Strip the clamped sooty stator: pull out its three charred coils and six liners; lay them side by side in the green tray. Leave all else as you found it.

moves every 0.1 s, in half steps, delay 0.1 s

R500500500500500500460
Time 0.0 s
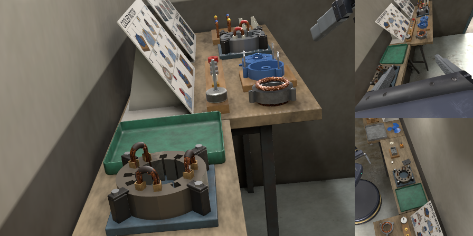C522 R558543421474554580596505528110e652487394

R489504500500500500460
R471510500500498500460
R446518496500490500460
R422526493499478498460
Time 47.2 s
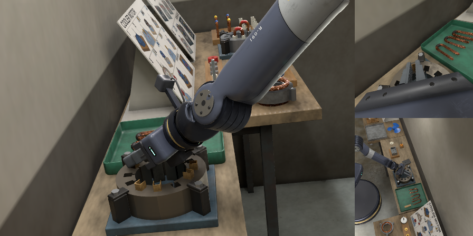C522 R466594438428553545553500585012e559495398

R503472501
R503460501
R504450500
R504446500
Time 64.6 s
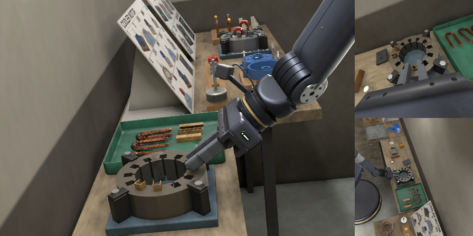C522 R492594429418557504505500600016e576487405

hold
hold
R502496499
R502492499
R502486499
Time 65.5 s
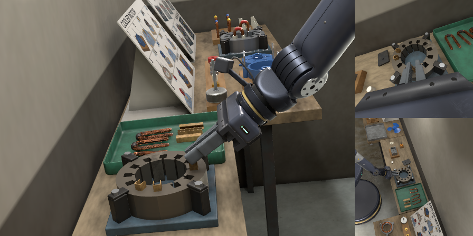C522 R492590429418557504505500600012e581484402

R503444501
R503450501
R500460500
R501476502
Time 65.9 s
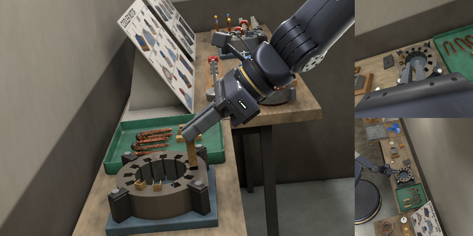C522 R492579429418557504504500600012e589481398

hold
hold
R500498500
hold
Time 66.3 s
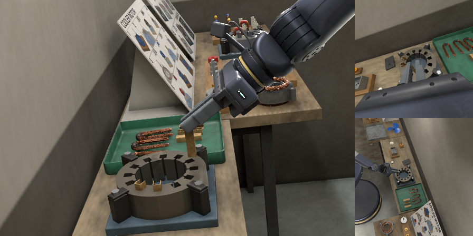C522 R492577429418557504504500600012e589481397

hold
R505494515500500500508
R507488536
R512492565
R515500587
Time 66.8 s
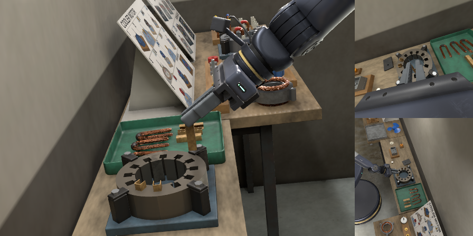C522 R493575436418557503504500600012e590481400

R519510601500498500500
R521518600
R520526598501500497500
R517532597501500493500
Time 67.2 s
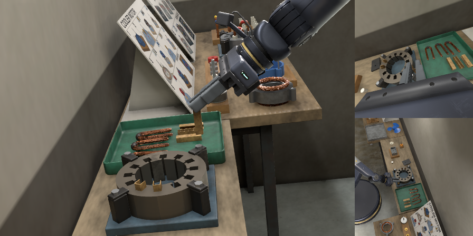C522 R497579458418557502503500600012e586485412

R512540595500500485500
R506550587500500480500
R499558571500500480500
R491560548500500485500
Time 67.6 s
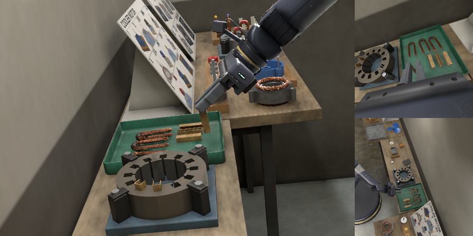C522 R498590476426567501502501600012e580493425

R488548527
R484534514
R472522506502500499500
R457520502
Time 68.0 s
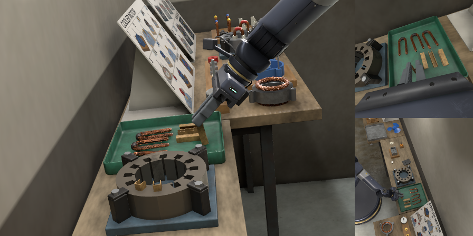C522 R494598481429570501502500600013e575499431

R452530500502500499508
R456542500
R470544500
R482536499500502500514
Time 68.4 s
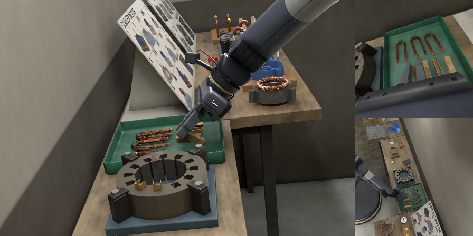C522 R485606481429570502502500600013e568506434

R493520499500500500507
hold
hold
hold
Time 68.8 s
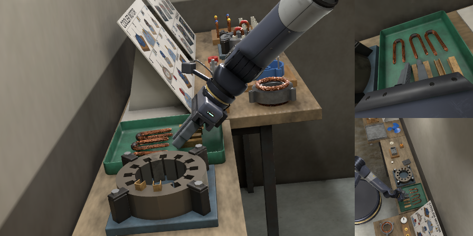C522 R484609481429570502502500600020e566508435

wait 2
R502480495
R501460488501500502505
R499436474500502504500
R498422457501502506500
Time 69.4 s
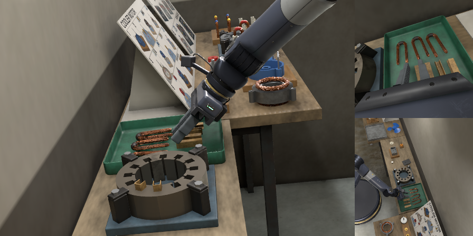C522 R484601478428569502503500600025e569503431

R498424433500500511500
R497440414498500516500
R495458401500500520500
R496472397500500520500
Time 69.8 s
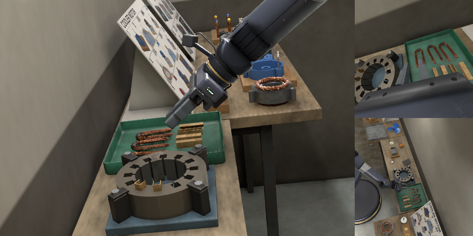C522 R483589464422563503503500600025e573494421

R495484395500500515500
R495490395500500509500
R494494393
R494496393
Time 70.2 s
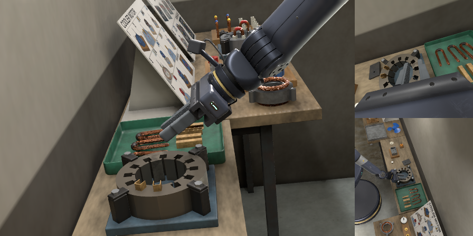C522 R481586438417555503504500600025e576487407

R494500393
R494502398
R494502424
R498502451
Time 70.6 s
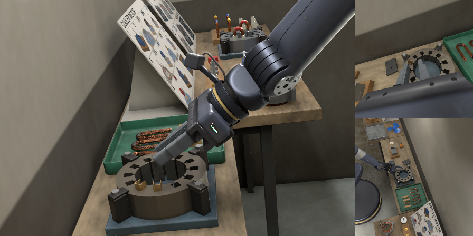C522 R480586419417555503504500600025e576485399

R501502478
R501500493
R500500500
hold
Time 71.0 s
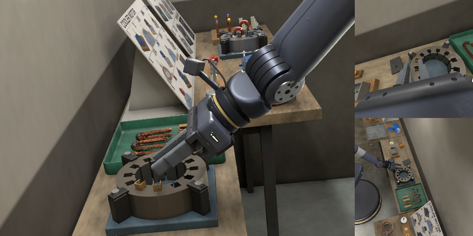C522 R479586415417555503504500600025e576485396

hold
hold
R496512502
R491524500
R489530500
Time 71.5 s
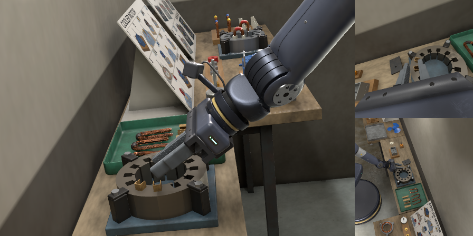C522 R478589415417555503504500600025e573487397

R494528501
R496524500
R498516501
hold
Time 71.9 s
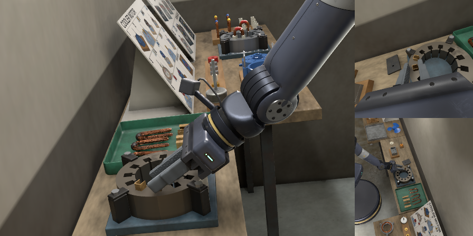C522 R476594415417555503504500600025e568489398

hold
R502498499500500500476
hold
hold
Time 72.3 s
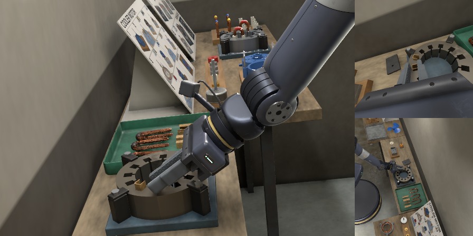C522 R477595415417555503504500600014e568489399

hold
hold
R502496499
R502490499
R502482499
